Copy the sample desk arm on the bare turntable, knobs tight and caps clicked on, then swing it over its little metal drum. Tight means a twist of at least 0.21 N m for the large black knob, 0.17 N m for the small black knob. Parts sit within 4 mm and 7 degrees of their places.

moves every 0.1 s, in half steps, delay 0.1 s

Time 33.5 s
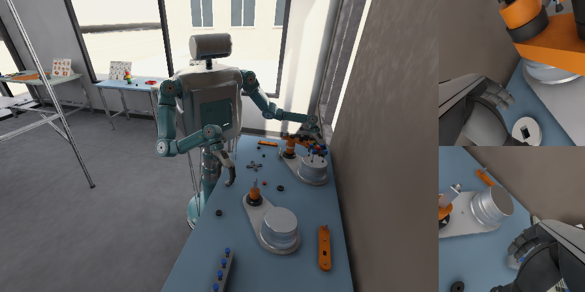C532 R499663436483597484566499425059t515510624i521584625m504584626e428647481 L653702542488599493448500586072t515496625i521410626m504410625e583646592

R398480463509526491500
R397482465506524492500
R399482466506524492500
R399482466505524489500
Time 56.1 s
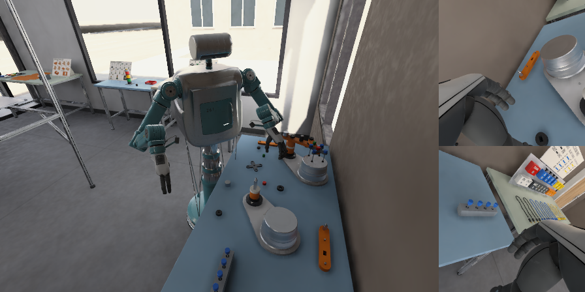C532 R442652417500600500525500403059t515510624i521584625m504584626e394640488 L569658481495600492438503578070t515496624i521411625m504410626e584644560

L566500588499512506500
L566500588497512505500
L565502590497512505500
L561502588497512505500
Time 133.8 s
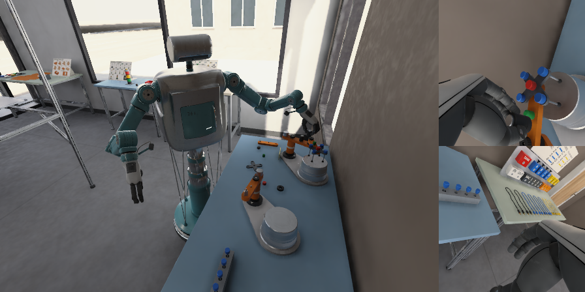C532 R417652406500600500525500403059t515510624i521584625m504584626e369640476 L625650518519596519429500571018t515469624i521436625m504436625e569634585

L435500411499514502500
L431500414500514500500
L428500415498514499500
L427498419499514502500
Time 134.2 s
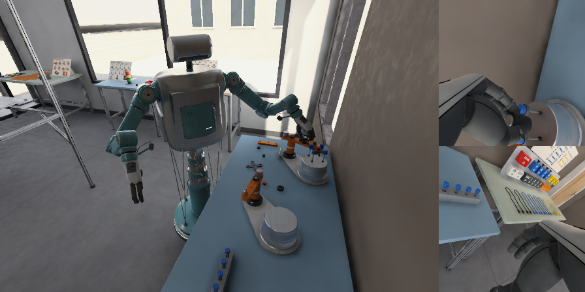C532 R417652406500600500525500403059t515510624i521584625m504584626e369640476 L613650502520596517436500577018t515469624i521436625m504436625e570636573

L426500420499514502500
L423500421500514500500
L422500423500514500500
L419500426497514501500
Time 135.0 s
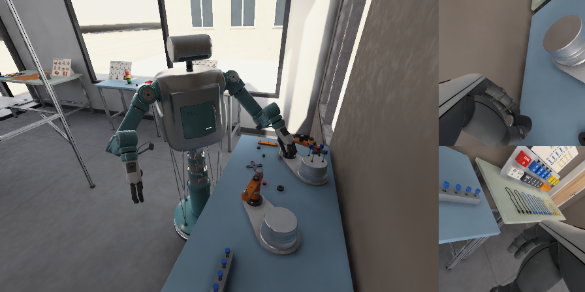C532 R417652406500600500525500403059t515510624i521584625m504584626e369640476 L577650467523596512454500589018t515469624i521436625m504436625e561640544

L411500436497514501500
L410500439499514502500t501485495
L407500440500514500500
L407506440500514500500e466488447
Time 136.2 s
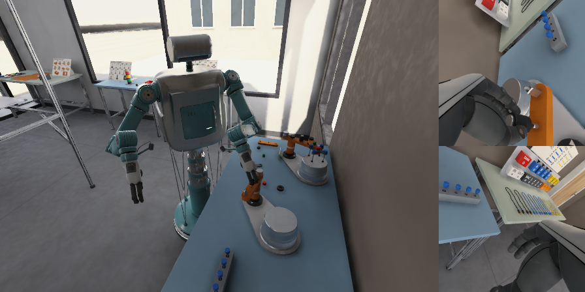C532 R417652406500600500525500403059t515510624i521584625m504584626e369640476 L532665437526596507475500597017t516469624i522436625m504436624e542638521

hold
hold
Li499510497m500506498
L501502503499500502500
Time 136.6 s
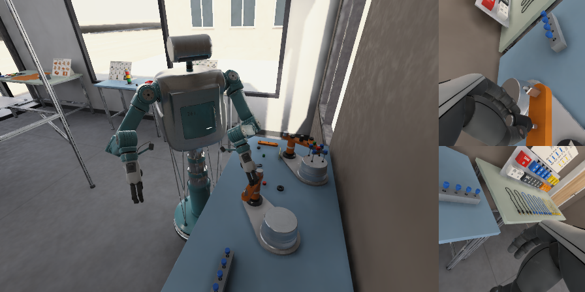C532 R417652406500600500525500403059t515510624i521584625m504584626e369640476 L532665437525597506475500597018t515469624i522436625m504436625e542638521

L500508504496500504500
L500514504496500504500
L501516503
L500516500
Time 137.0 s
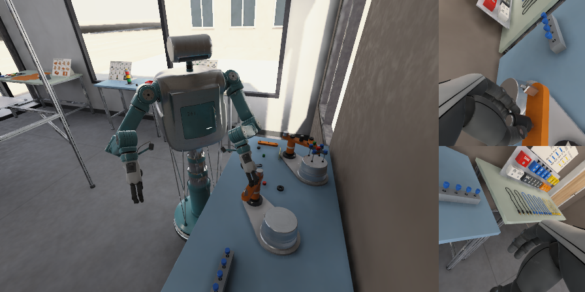C532 R417652406500600500525500403059t515510624i521584625m504584626e369640476 L532667437523597504475502597018t515469624i522436625m504436625e543640523

L499518502
L499518502
L500518500
L500514500t501484495i499511497
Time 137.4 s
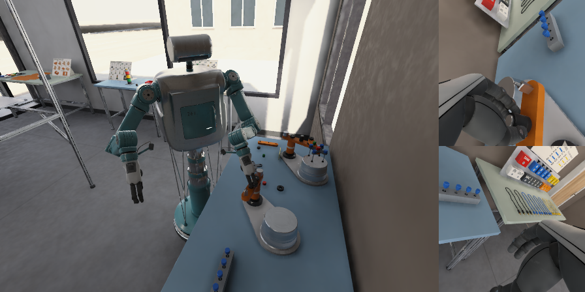C532 R417652406500600500525500403059t515510624i521584625m504584626e369640476 L532670438523597504475502597018t515469624i522436625m504436625e542641525

L502514501t502481494i499512496m501507497
Lt502479493i499513496m501508497
L502512501t503478492i499514495
hold
L502508501
L502498501
L502494501
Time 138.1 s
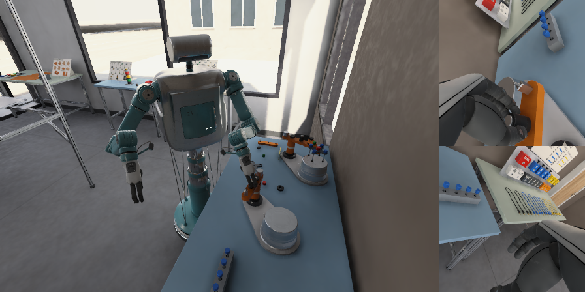C532 R417652406500600500525500403059t515510624i521584625m504584626e369640476 L532670437523597504475502597017t515469624i521437625m504436624e542641525

hold
Lt501485495i499510497m501506497
Lt501483495i499511497
Lt502480494i499513496m500507497
Lt501490497i499507498m500504499
L500500500t500500499i500501500m500501500
Lt500501500i500499500m500499500
Lt500501500i500498500m500498500
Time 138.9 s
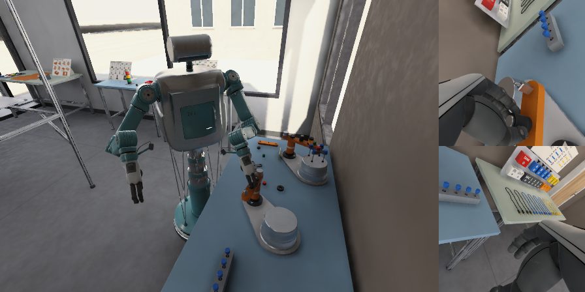C532 R417652406500600500525500403059t515510624i521584625m504584626e369640476 L532670437523597504475502597020t516471624i522435625m504436625e542641525

L500486500t500501500i500498500m500498500
L502462501t500502500i500498500m500497500
L513446511499506502500t500510500i500491500m500492500
L532444525500516504500t499516500i500486500m500486500
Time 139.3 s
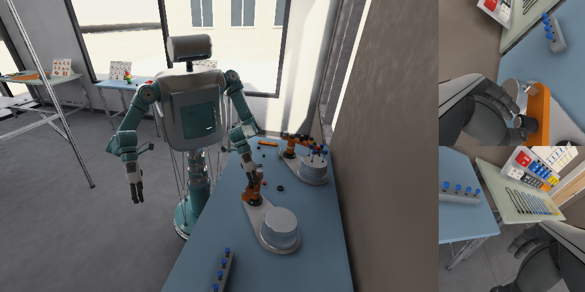C532 R417652406500600500525500403059t515510624i521584625m504584626e369640476 L532665438523597504475502597025t516473624i522433625m504432625e543640524

L557456542498528508500t499516500i500485500m500486500
L577474556499540511500i499491500
L586498565501546512500
L586520565501546512500
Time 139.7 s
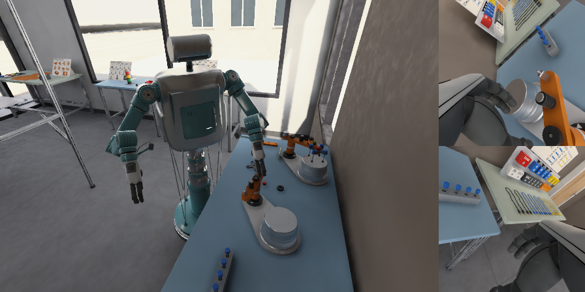C532 R417652406500600500525500403059t515510624i521584625m504584626e369640476 L543657445518598499494502600055t515488624i521418625m504418625e555639533

L581542561501542512500m500499500
L577558556503538513500
L571570551504536511500
L564580546503532508500
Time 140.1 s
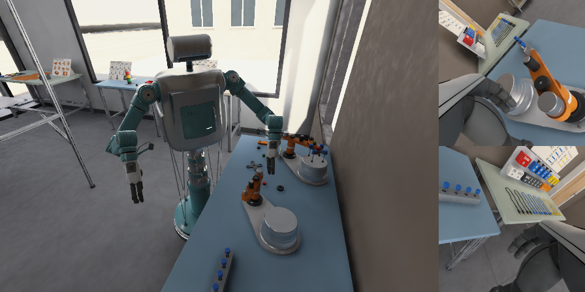C532 R417652406500600500525500403059t515510624i521584625m504584626e369640476 L561666459508600495528502596058t515490624i521417625m504417625e568636552

L557586542504530506500
L555590538504528506500
L550590534502528505500
L546592534502526505500
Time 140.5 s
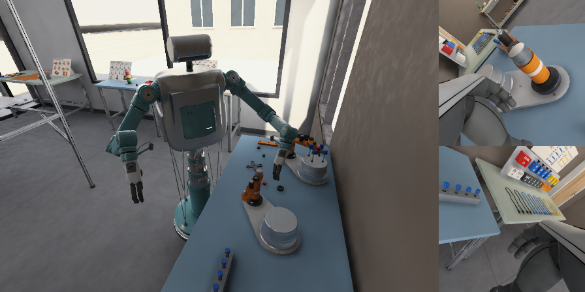C532 R417652406500600500525500403059t515510624i521584625m504584626e369640476 L573685468502600497548502588058t515490624i521417625m504417625e570635559

L538586528503520504500
L526572520504514502500
L514548512502508501500
L506522505
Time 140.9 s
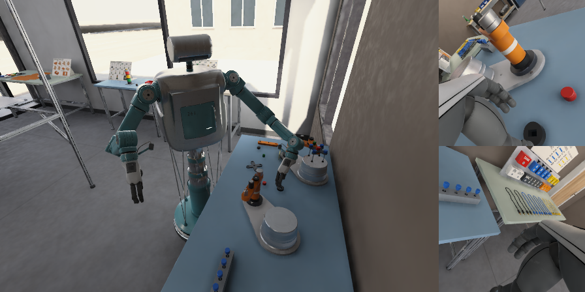C532 R417652406500600500525500403059t515510624i521584625m504584626e369640476 L580701473498600498559503581058t515490624i521417625m504417625e568637554

hold
hold
hold
L500512500501500498500t500494500i500505500m500505500
L500524500501502498500
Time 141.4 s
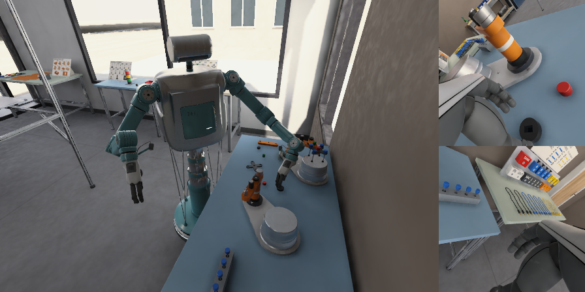C532 R417652406500600500525500403059t515510624i521584625m504584626e369640476 L581703474498600498560503580058t515490624i521417625m504417625e567637553

L500534500i500505500m500505500
L501534498t500496500i500505500m500505500
L500528500t500496500i500505500m500505500
L500520500t500496500i500505500m500505500
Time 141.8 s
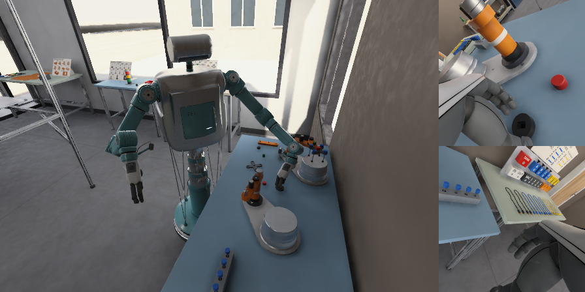C532 R417652406500600500525500403059t515510624i521584625m504584626e369640476 L581709474499600498560502580047t515484624i521423625m504422625e565638549

Lt500496500i500505500m500505500
Lt500496500i500505500m500505500
Lt500496500i501505500m500505500
Lt500496500i500505500m500505500
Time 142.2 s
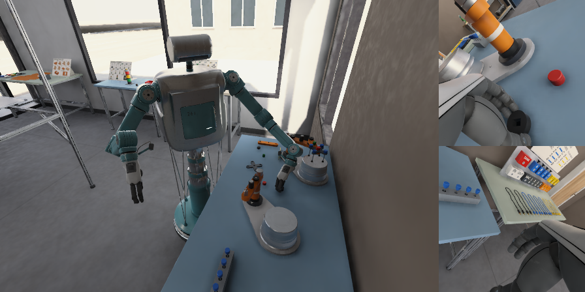C532 R417652406500600500525500403059t515510624i521584625m504584626e369640476 L581712474499600498560502580037t515480624i521428625m504428625e564638548

Lt500501500i501500500m500505500
Lt500497499i500502499m500500499
L500502500t501492498i500505498m500500499
Lt501487498i499507498m500501499
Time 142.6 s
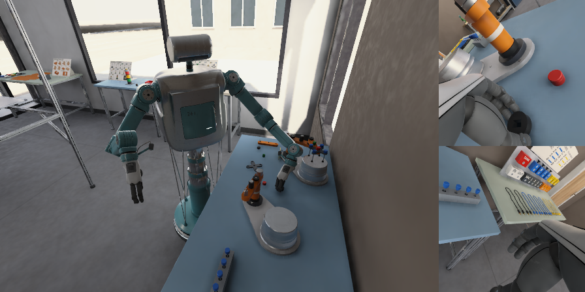C532 R417652406500600500525500403059t515510624i521584625m504584626e369640476 L581711474499600498560502580034t515480624i521431625m504432625e564638548

Lt501491499i499505499
L500498500
L500494500i500506499
L500490500
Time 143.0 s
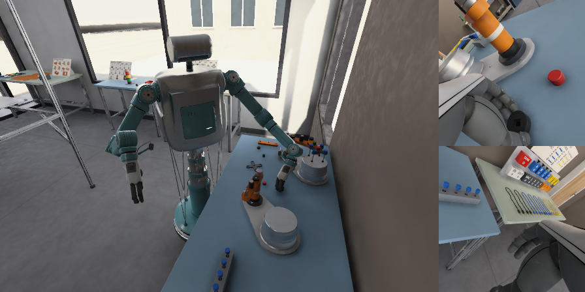C532 R417652406500600500525500403059t515510624i521584625m504584626e369640476 L581711474499600498560502580032t515478624i521431625m504431625e564638548

L500486500
L500486500
Lt500491499
L500498500t500491498m500503499
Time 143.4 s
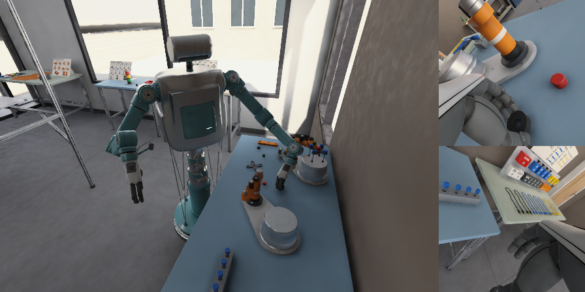C532 R417652406500600500525500403059t515510624i521584625m504584626e369640476 L581709474499600498560502580032t515478624i521431625m504431625e565638549

hold
Li499507498
L499496497t501490498
L495476488500494500500
